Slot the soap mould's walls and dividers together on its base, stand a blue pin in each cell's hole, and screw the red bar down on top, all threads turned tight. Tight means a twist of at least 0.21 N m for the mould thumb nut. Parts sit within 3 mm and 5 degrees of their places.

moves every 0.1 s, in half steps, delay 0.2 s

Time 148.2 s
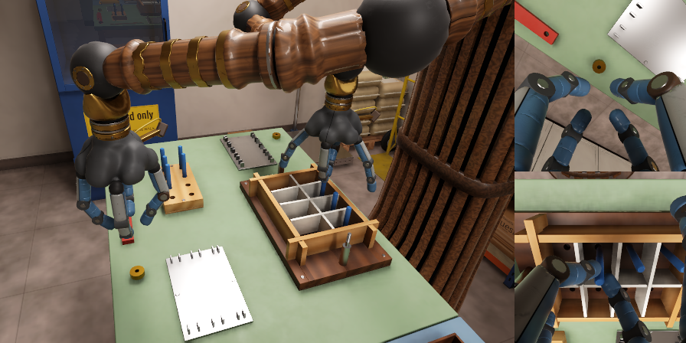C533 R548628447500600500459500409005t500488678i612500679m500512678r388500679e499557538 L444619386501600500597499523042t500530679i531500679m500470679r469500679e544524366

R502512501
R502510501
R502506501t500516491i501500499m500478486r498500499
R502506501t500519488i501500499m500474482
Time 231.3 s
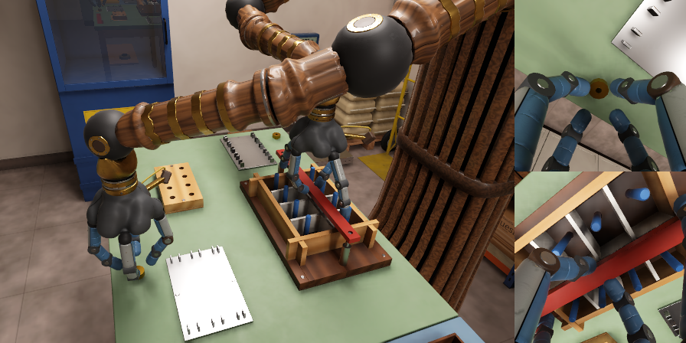C533 R538630436502600500415502447020t500480676i616500677m500519676r385500677e495548530 L444646386501600500597499523042t500530679i531500679m500469679r469500679e541536380

R503516503 L506522502
R502512501t500520488m499470480 L506516502t500497500i497500500m500503500r502500500
Rt500507496m500489494 L504508501t500491500i491500500m500508500r508500500
Rt500499500m500501500 L504502501t500489500i488500500m500511500r512500500
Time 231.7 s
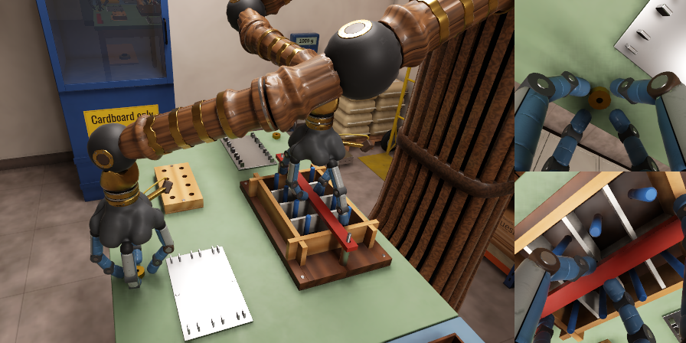C533 R538634436503600500415502448020t500480676i616500677m500519676r385500677e495550530 L444652386501600500597499522042t500530679i531500679m500469679r469500679e540539385

Rt500499500m500501500 L504500501t500492496i488500495m500511495r511500495
R502502501t500498500m500502500 Lt500499500i498500500m500502500r502500500
R502494501 Lt500495498i493500497m500506498r505500498
R502486501 Lt500485494i479500490m500519491r519499491
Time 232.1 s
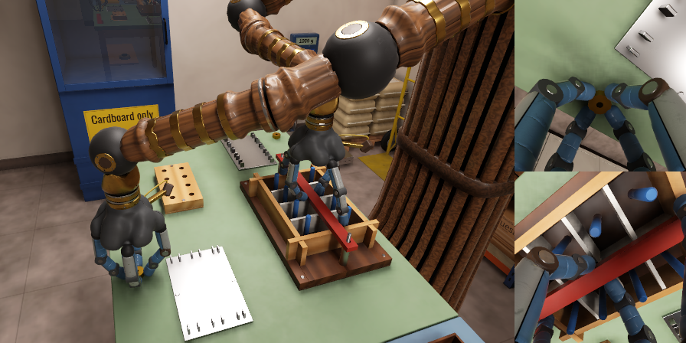C533 R538635436503600500415502448024t500478677i616500677m500521677r385500677e496550530 L444653386500600500598500522024t500522678i522500679m500478678r478500678e540540387

R502474501 Lt500474485i465500477m500535478r534500478
R502462501 Lt500471481i460500471m501540471r539500472
R502452501t500499501i511500494m500503501r489500494 Lt500477486i467501478m501533478r532500479
R502450501t500497502i517500491m500504502r483500491e485476496 Lt500483490i475501485m502525485r524499486
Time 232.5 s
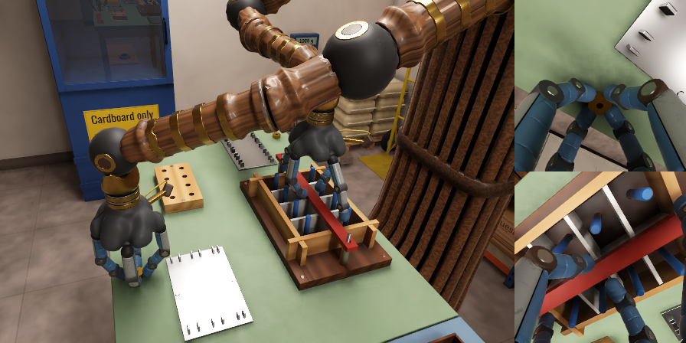C533 R538631436503600500415502448026t500477677i616500677m500522676r385500677e495549530 L444654386500600500598500522021t500519678i520499678m499479679r479500678e540540387

R503468503t500496502i517500490m500505502r478500487 Lt500486492i479502488m502522488r521499489
Ri516500489r482500488 Li480502488m502521488r519499489
R503498500i512500490r486500490 Lt500487493i481501489m501520489
Rt500499500i511500491m500502501 Lm501519489r518500490
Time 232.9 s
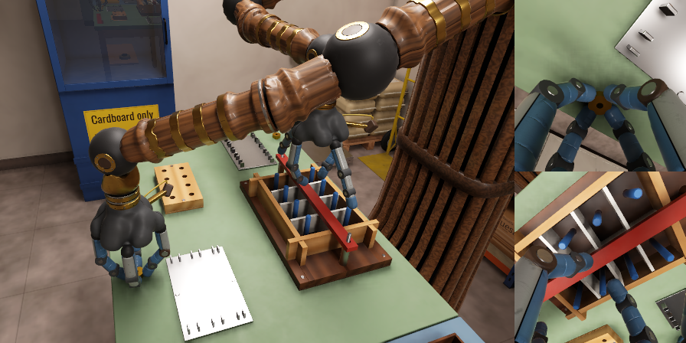C533 R538623436503600500415502448033t500474679i632500668m500526678r366500667e493545530 L444654386500600500598500522022t500520679i520500679m499479679r479500678e540540386

Rt500499500i507500494r495500496
Lt500487493i481501489
L506494502
Ri501500499 L507494504t500488493i482501490m501519490r517500491
